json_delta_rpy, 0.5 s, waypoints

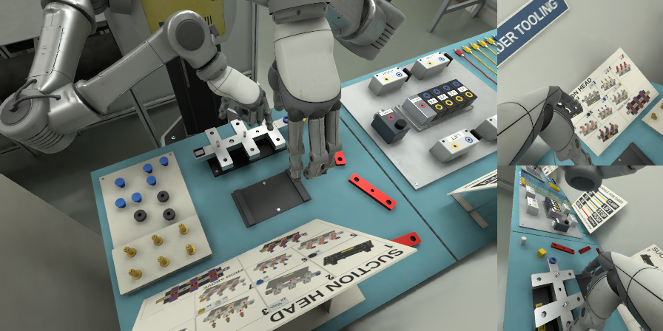R 487 83 128, 1 0 -100, 59 81 1, 73, tips 9 -9 133, 17 111 134, 6 48 85, -11 43 71. L 694 92 326, 0 0 -100, -100 0 0, 104, tips 9 10 133, 25 -112 135, 7 -113 135, -11 -113 131. Base. Camera 911 -21 642, -50 13 -86, 25 97 0

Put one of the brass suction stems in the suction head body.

{"right": {"position": {"x": 4.9, "y": -5.0, "z": -0.9}, "grip": 0.60, "thumb": {"thumb_x": 1.3, "thumb_y": 7.8, "thumb_z": 0.9}, "index": {"index_x": -0.5, "index_y": -9.1, "index_z": 0.7}, "middle": {"middle_x": 0.0, "middle_y": -1.0, "middle_z": -5.0}, "ring": {"ring_x": 0.0, "ring_y": 0.0, "ring_z": 0.1}}, "left": {"position": {"x": 0.1, "y": 0.0, "z": -0.1}}}
